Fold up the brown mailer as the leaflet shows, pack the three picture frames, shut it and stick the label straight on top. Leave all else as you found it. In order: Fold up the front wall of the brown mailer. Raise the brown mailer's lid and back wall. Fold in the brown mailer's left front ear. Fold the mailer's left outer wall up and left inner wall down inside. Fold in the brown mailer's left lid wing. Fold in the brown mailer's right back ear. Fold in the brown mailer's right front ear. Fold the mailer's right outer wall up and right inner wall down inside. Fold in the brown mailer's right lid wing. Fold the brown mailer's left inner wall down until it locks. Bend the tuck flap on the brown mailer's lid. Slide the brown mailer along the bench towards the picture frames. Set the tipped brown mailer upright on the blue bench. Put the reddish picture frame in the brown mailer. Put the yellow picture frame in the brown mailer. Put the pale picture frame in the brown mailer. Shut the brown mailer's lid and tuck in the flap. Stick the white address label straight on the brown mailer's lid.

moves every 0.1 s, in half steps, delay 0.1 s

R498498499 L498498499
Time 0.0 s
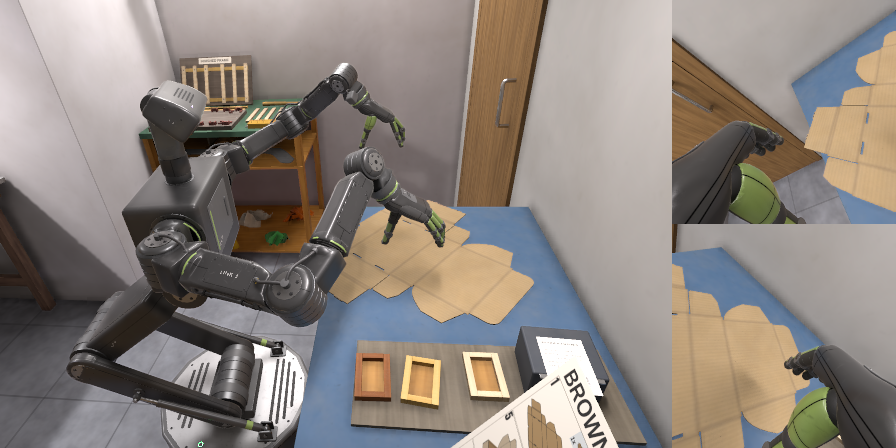C532 R536637445499600500600501501096t515488623i521606624m504606625r487607622l472604602e476620385 L528619545499600500400499499096t515512623i521394624m504394625r487393622l472396602e457611588

R498494499 L498494499
R498486499e500488500 L498486499e501488498
R498474499e500478500 L497474498e500476500
R497464498e500466500 L497462498e500466500
R496456499e502460501 L498454499e502460497
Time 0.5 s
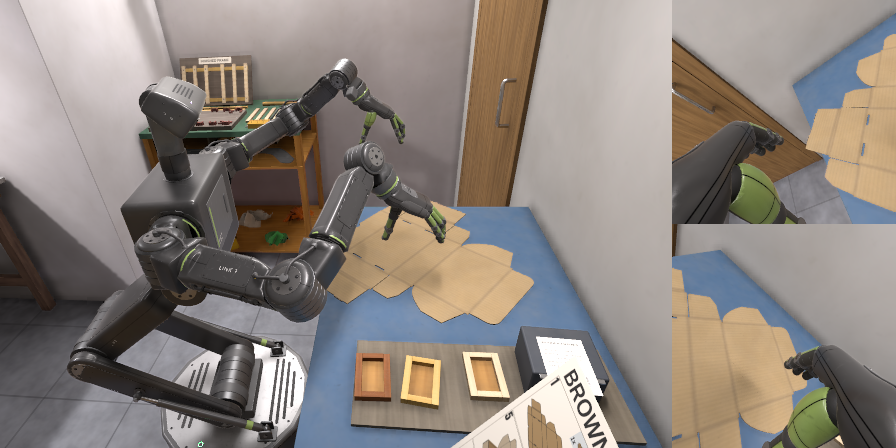C532 R536633445499600500600501501096t515488623i521606624m504606625r487607622l472604602e476618385 L528615545499600500400499499096t515512623i521394624m504394625r487393622l472396602e457609588

R498452499e501458503 L498452499e503458495
R498458499e501464503 L498458499e502464497
R498466499e502470501 L497464498e503470499
R498464499e500466500 L497462498e502464501
R498456499e500456500 L498456499e500458500
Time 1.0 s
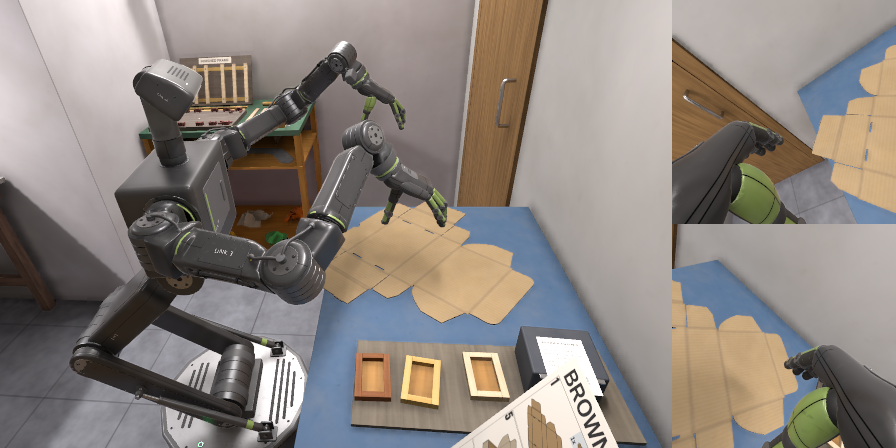C532 R536622445499600500600501501096t515488623i521606624m504606625r487607622l472604602e476608385 L528604545499600500400499499096t515512623i521394624m504394625r487393622l472396602e457599587

R497456498e500458500 L498458499e500460500
R497456498e500460500 L497456498e501460498
R498460499e502462501 L497458498e501462498
R498462499e502464501 L498462499e501464498
R498462499e502466501 L498462499e501464498
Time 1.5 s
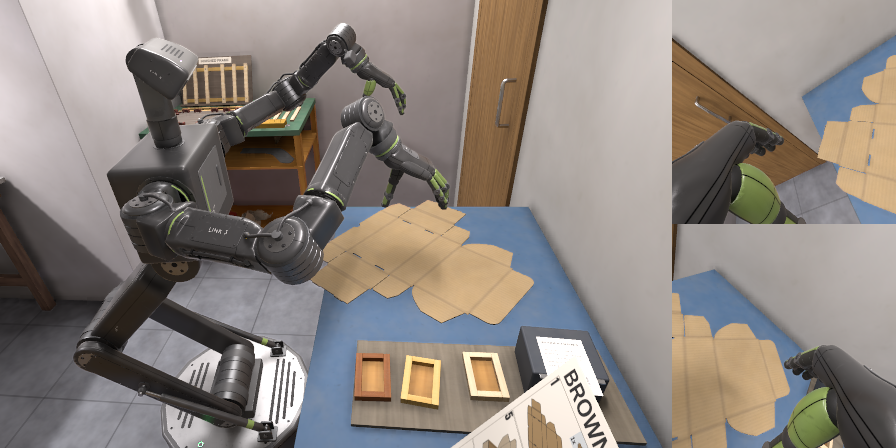C532 R536611445499600500600501501096t515488623i521606624m504606625r487607622l472604602e476596385 L528593545499600500400499499096t515512623i521394624m504394625r487393622l472396602e457587587

R498462499e500466500 L498462499e501464498
R498466499e500468500 L497466498e500468500
R497468498e500470500 L497468498e502470501
R497462498e500464500 L498460499e502464501
R498452499e500454500 L498450499e501454498
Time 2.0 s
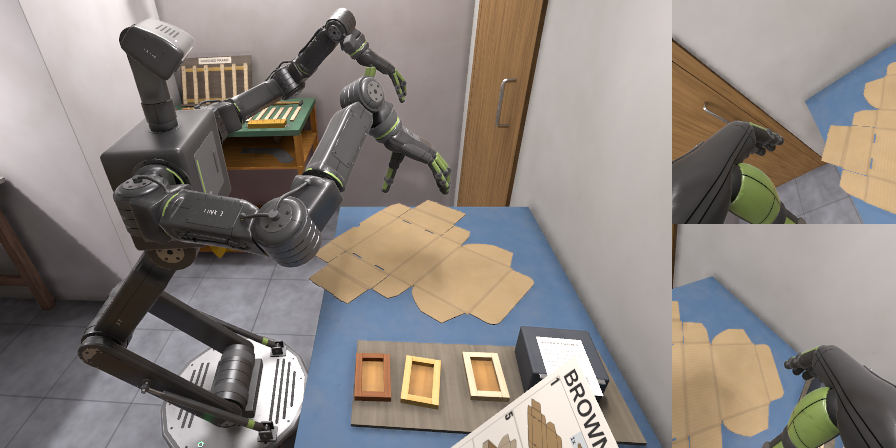C532 R536602445499600500600501501096t515488623i521606624m504606625r487607622l472604602e476587385 L528584545499600500400499499096t515512623i521394624m504394625r487393622l472396602e457578587

R498454499e500456500 L497454498e501458498
R497458498e502462501 L497460498e501462498
R496464499e502466501 L497462498e500464500
R497470501e500468500 L497468501e499466502
R498480499e500478500 L498480499e498476503
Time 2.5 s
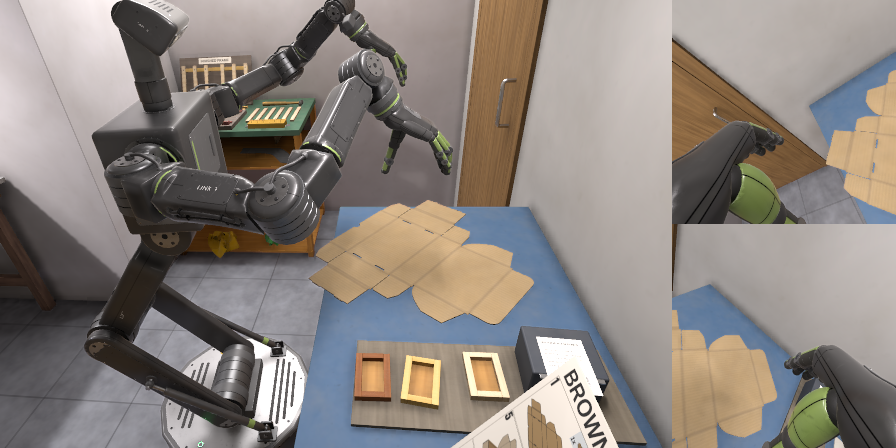C532 R536591445499600500600501501096t515488623i521606624m504606625r487607622l472604602e476576385 L528573545499600500400499499096t515512623i521394624m504394625r487393622l472396602e457567587

Le503494499
hold
hold
hold
hold
B500501499
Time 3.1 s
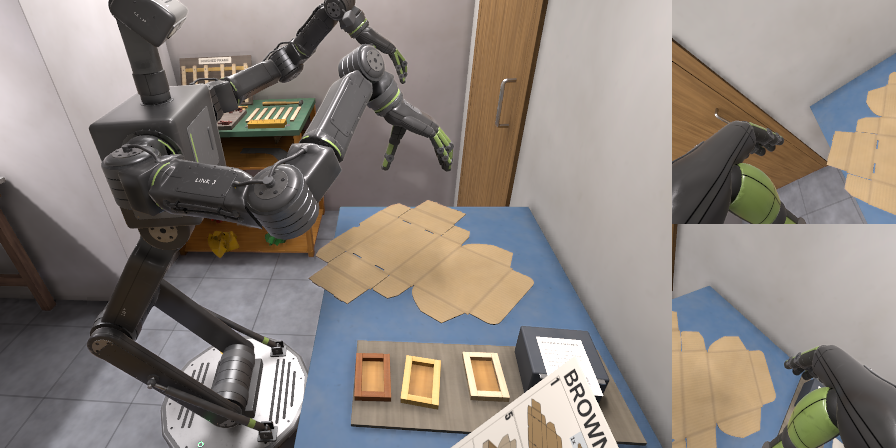C532 R536590445499600500600501501096t515488623i521606624m504606625r487607622l472604602e476573385 L528572545499600500400499499096t515512623i521394624m504394625r487393622l472396602e457565588

B500507495
B501516487
L497498505 B501527478
B502536470
B502545464
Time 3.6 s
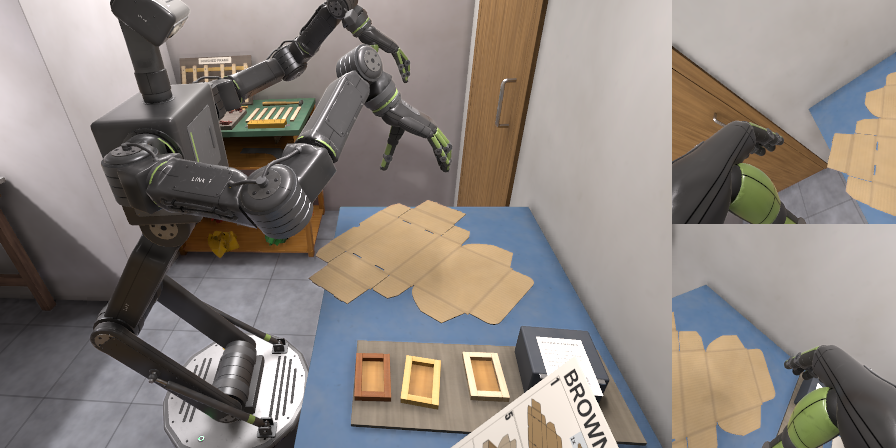C532 R535590445499600500600501497096t515488623i521606624m504606625r487607622l472604602e473573388 L531572545499600501400499503096t515512623i521394624m504394625r487393622l472396602e461565592

B503551459
B503556454
B504559451
B504560451
B504559452
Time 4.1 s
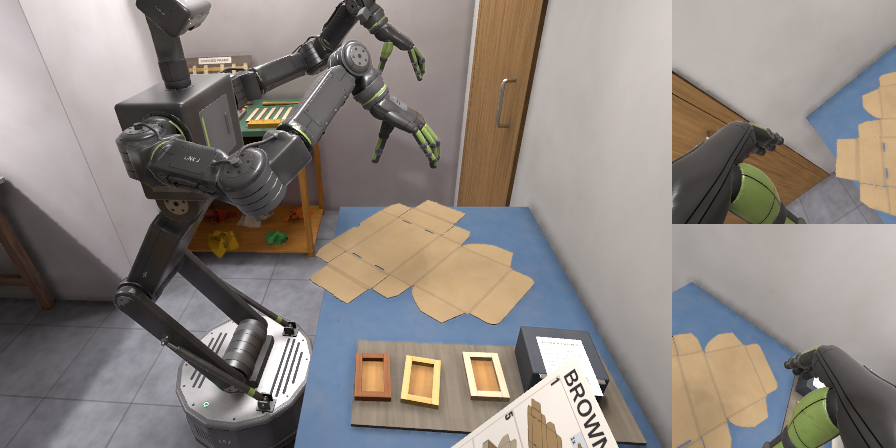C532 R530590453499600500598501480096t515488623i521606624m504606625r487607622l472604602e458573409 L544572552499600501402499520096t515512623i521394624m504394625r487393622l472396602e486565611

B504557453
B504553456
B503546462
B502539468
B501530475
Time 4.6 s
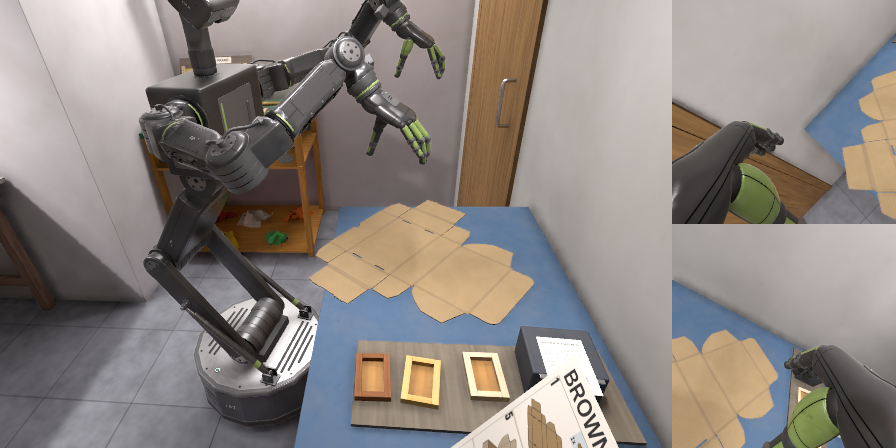C532 R528590460499600500593501464096t515488623i521606624m504606625r487607622l472604602e449573427 L558572556499600500407499536096t515512623i521394624m504394625r487393622l472396602e509564621

B500521483
B500510492
hold
hold
hold
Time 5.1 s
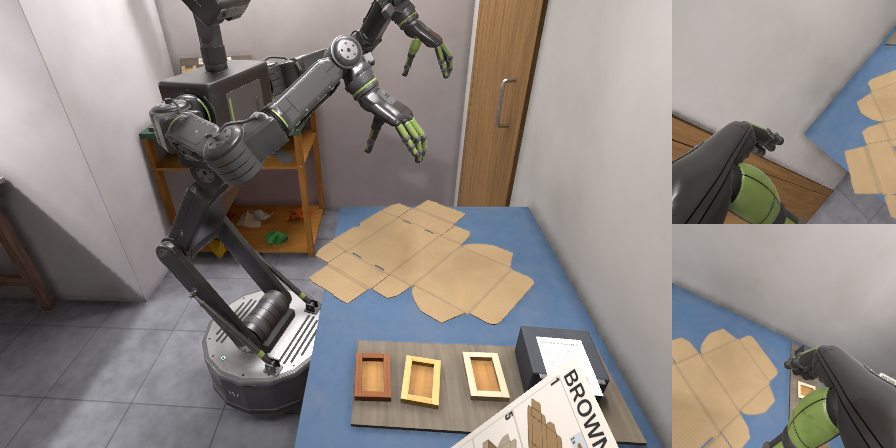C532 R527590462499600500592501460096t515488623i521606624m504606625r487607622l472604602e447573430 L561572556499600501408499540096t515512623i521394624m504394625r487393622l472396602e513564623

hold
hold
hold
hold
hold
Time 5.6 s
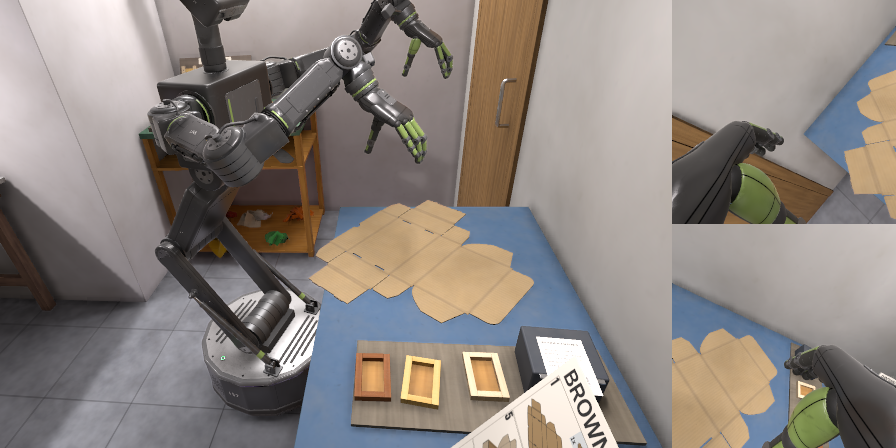C532 R527590462499600500592501460096t515488623i521606624m504606625r487607622l472604602e448573431 L561572556499600501408499540096t515512623i521394624m504394625r487393622l472396602e513565624

hold
hold
R499500504503500499500
R502504511509500497500
R506508519515502496500e500506500
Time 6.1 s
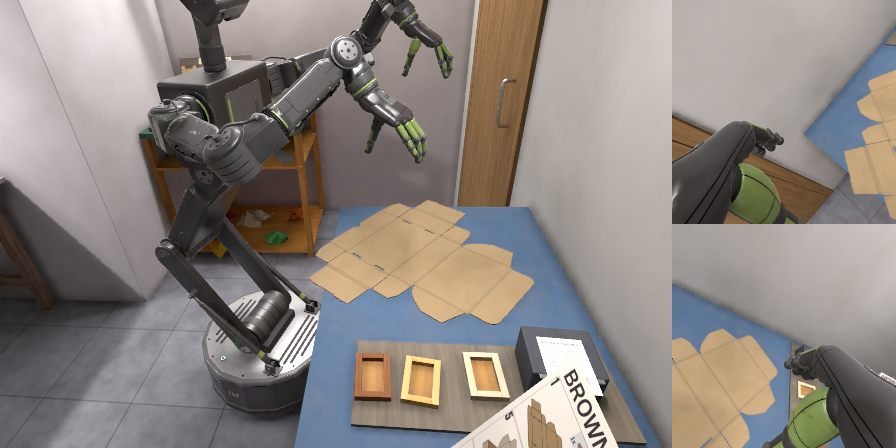C532 R527590462499600501592501460096t515488623i521606624m504606625r487607622l472604602e448573431 L561572555499600501408499540096t515512623i521394624m504394625r487393622l472396602e513565624

R507512524521504495500e500504500
R510514531526504494500e498510496
R512516540533504494500e498514496
R513514548542506492500e496510495
R514522553549510495500e496516495
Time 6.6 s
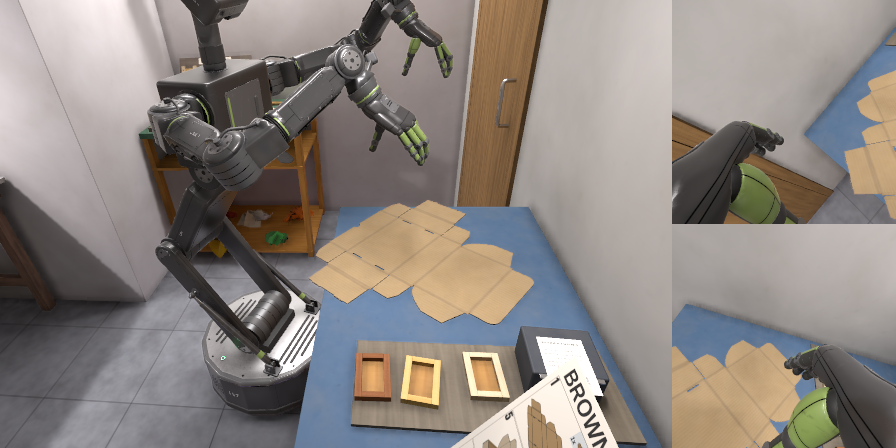C532 R531593470504597522591505458096t515488623i521606624m504606625r487607622l472604602e447575430 L561571555499600500408499540096t515512623i521394624m504394625r487393622l472396602e513564624

R514510558556512497500e495518497
R511506561562514499500e495520497
R511500566568518500500e493520495
R511496566575520503500e492524494
R510484563584522509500e492530497
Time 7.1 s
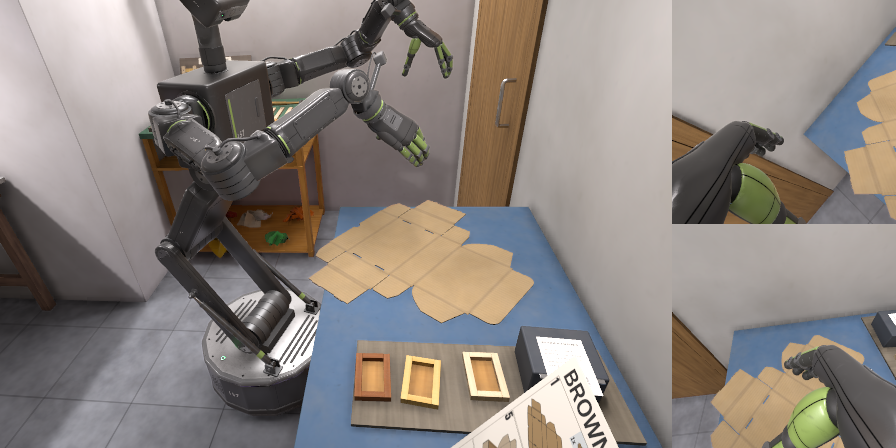C532 R535596489512573568585527456096t515488623i521606624m504606625r487607622l472604602e446580429 L561572556499600501408499540096t515512623i521394624m504394625r487393622l472396602e513565624

R508474556590524513500e494526498
R508462549594526518500e491524496
R507456539600528525500e489532498
R506446531606526529500e491530499
R505440518611524532500e491526499
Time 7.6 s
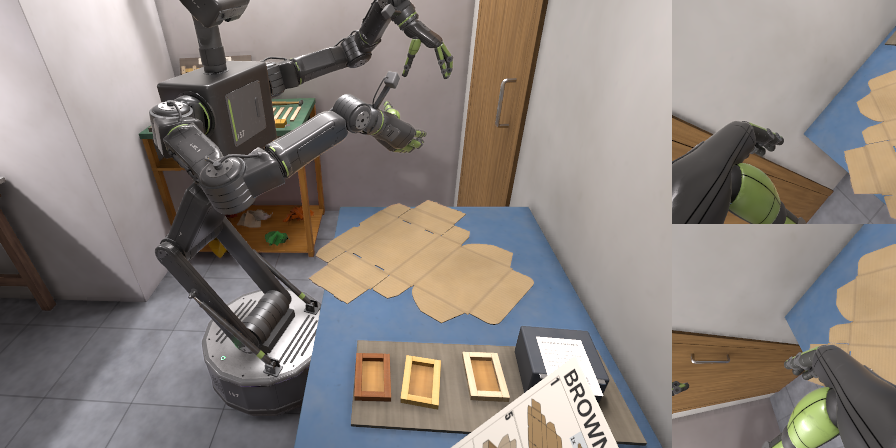C532 R539586504528502596569569479096t515488623i521606624m504606625r487607622l472604602e443587428 L561572556499600501408499540096t515512623i521394624m504394625r487393622l472396602e513565624

R505442503615522537500e492534502
R504440491618518540500e493532503
R500444478622514542500
R499456466625510544500
R498472457628506547500
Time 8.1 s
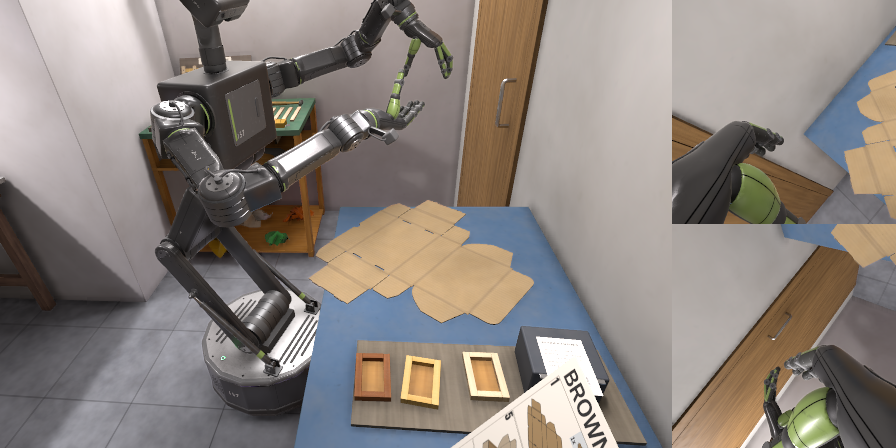C532 R542567501561431539540569560096t515488623i521606624m504606625r487607622l472604602e440596428 L561572556499600501408499540096t515512623i521394624m504394625r487393622l472396602e513565624

R498490453627504548500e493534507
R496510449625504547500e493528507
R492528448625504544500e492532509
R489548452623504543500e492534509
R484560455620508541500e493530507
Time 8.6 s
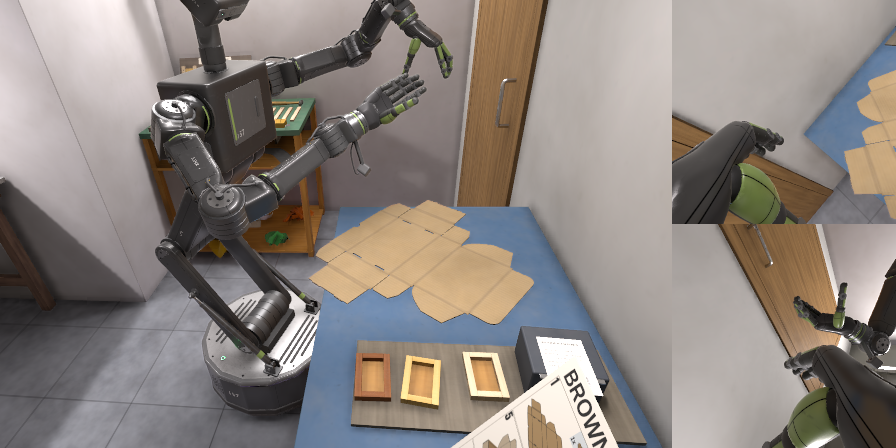C532 R543569487586459470530492595096t515488623i521606624m504606625r487607622l472604602e438603429 L561572556499600501408499540096t515512623i521394624m504394625r487393622l472396602e513564624

R478574461615512540500e493530510
R473584469611514540500e490528508
R465588476603518537500e490524508
R457590485597522535500e491522506
R451588491588526534500e493522507
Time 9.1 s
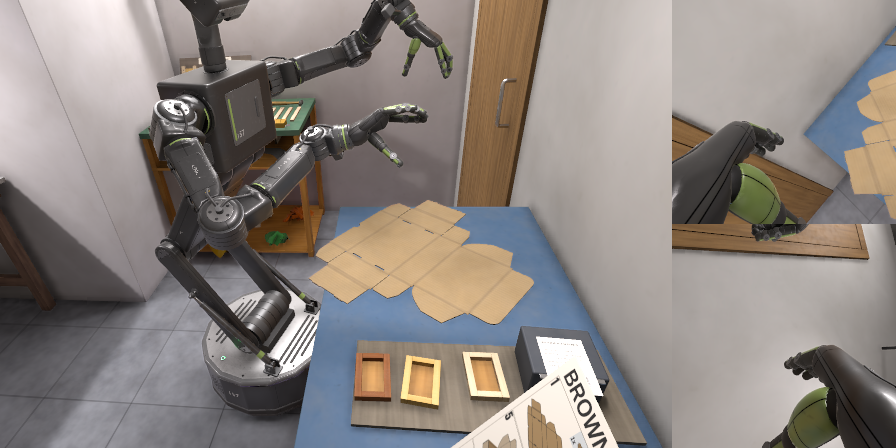C532 R537593477582538457555428542096t515488623i521606624m504606625r487607622l472604602e435610431 L561572556499600501408499540096t515512623i521394624m504394625r487393622l472396602e513564624

R446584494579528533500e493520507
R442578499572532530500e493518507
R438572501563532529500e493516507
R439566504554532527500e493518507
R440558503546532524500e495514507
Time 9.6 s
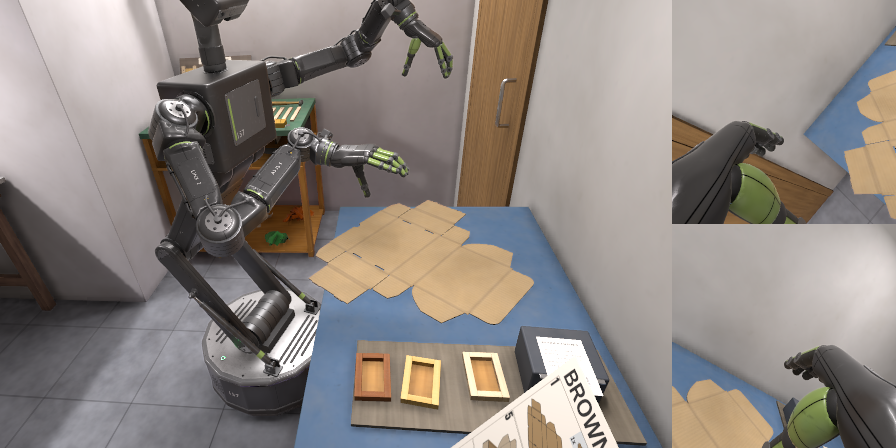C532 R520619477553584486577445468096t515488623i521606624m504606625r487607622l472604602e432617433 L561572555499600501408499540096t515512623i521394624m504394625r487393622l472396602e513565624

R442548504540530523500e495512507
R444542503531528521500e495510504
R449534504525524520500e497508505
R454528503520520516500e497508505
R463520501515518513500e498508503
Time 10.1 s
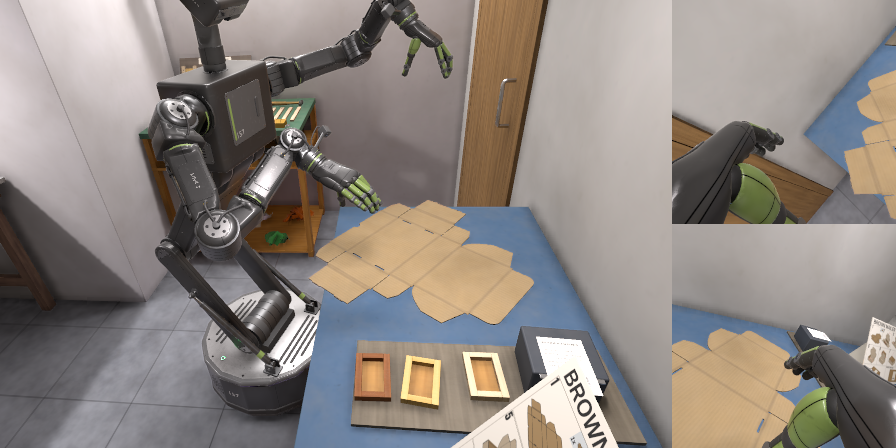C532 R505632479534594503572476435096t515488623i521606624m504606625r487607622l472604602e430620434 L561572556499600501408499540096t515512623i521394624m504394625r487393622l472396602e513564624

R470516501510514510500e499504502
R477510501507510507500e499502502
R486506500504506505500e500502500
hold
hold
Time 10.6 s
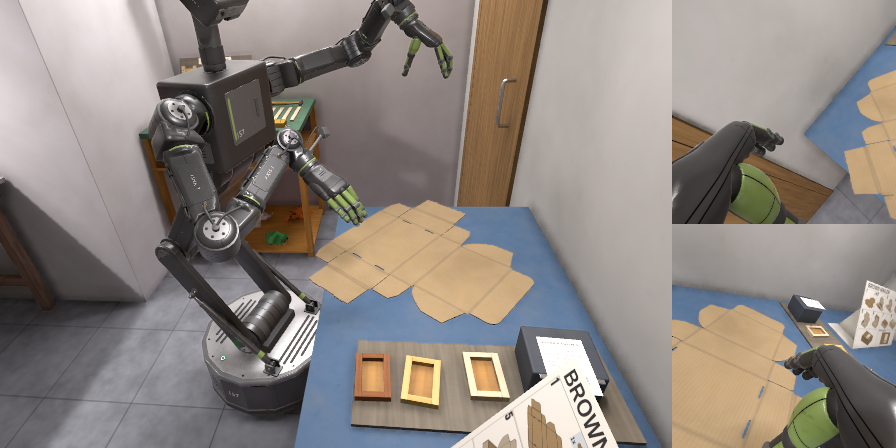C532 R499636479528596508566486427096t515488623i521606624m504606625r487607622l472604602e429620434 L561572556499600501408499540096t515512623i521394624m504394625r487393622l472396602e513565624

hold
hold
hold
R496496499
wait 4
Le508522488
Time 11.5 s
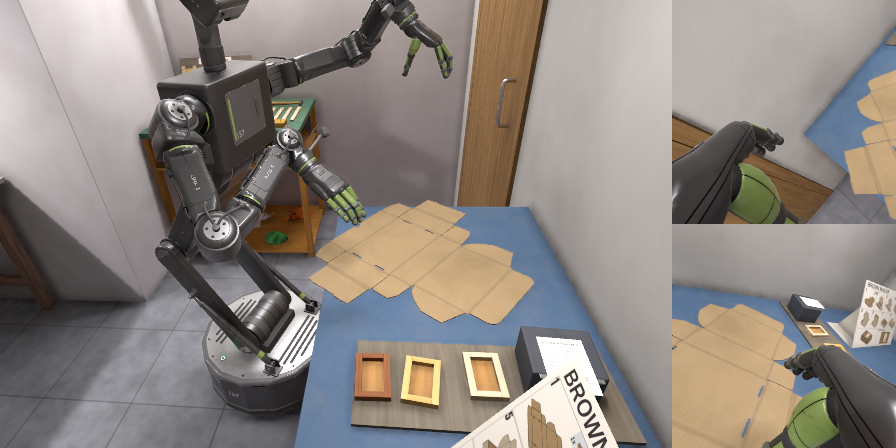C532 R499635479528596507567486427096t515488623i521606624m504606625r487607622l472604602e430620434 L561572556499600501408499540096t515512623i521394624m504394625r487393622l472396602e513565624

Le515536474
Le516540470
Le514538469
Re498496499 Le512538465
Le513536463
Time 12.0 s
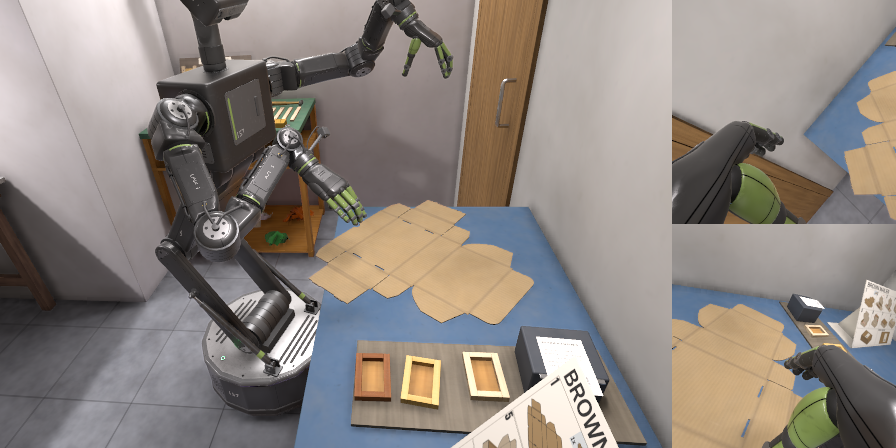C532 R499635479528596507567486427096t515488623i521606624m504606625r487607622l472604602e429620434 L561572555499600500408499540096t515512623i521394624m504394625r487393622l472396602e516572618

Re504506501 Le511536459
R497496501 Le509532458
L497498501
hold
hold
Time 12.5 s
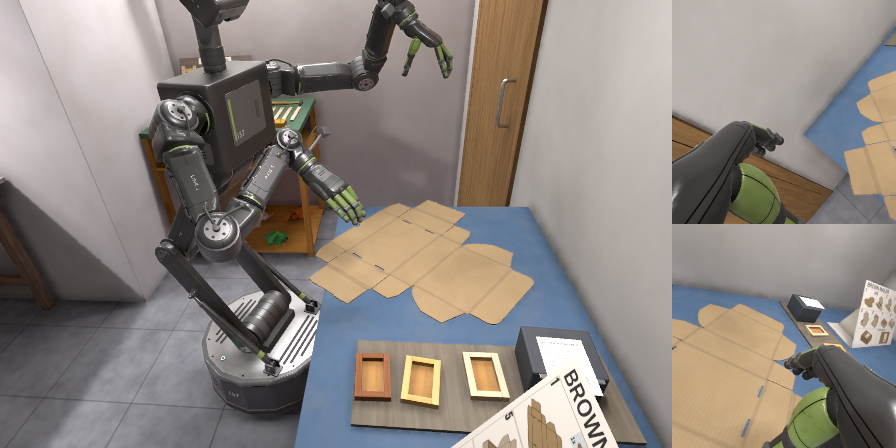C532 R499635479528596507567486427096t515488623i521606624m504606625r487607622l472604602e430620434 L561572555499600500408499540096t515512623i521394624m504394625r487393622l472396602e519581609

hold
hold
R506506477t500508501i500493501m500492500r500492500l500494503 L511530476496504495500
R515516457498500499500t500512501i500488501m500488500r500488500l500491505 L526564455493510488500e495546504
R518520449t500513501i500486501m500488500r500488500 L533580445495512487500e492554504
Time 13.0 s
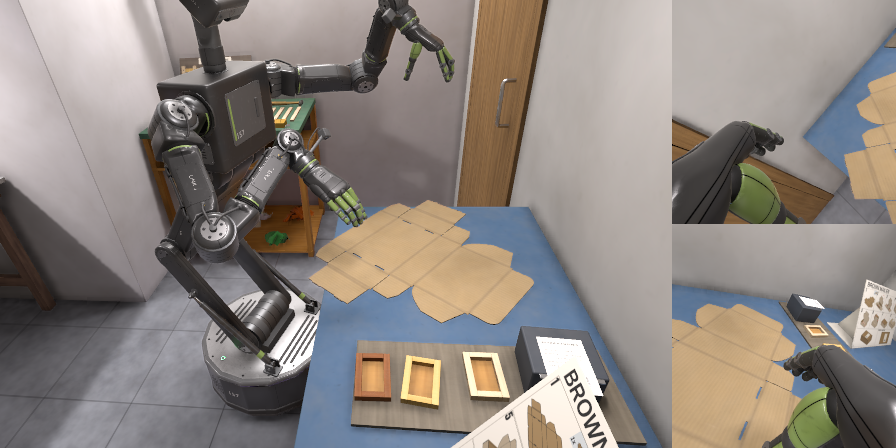C532 R500636476528596507567486427093t515493624i521601625m504602625r488602622l472601604e429620433 L563577552502600499409502542096t515512623i521394624m504394625r487393622l472396602e518582609

R518518449497502498500i500493500m500494500r500494500l501495502 L532578447493512485500
R517518451497502498500t500511501i500495501m500497500r500494500l501494502 L530578445493512485500
R517516451t500504500i500497500m500496500l500498501 L529578447493512485500
R517516451497500498500t500511500i500495500l500498501 L531578448492510487500
R517518451t501526497i500487500m500492500 L531578448492510487500
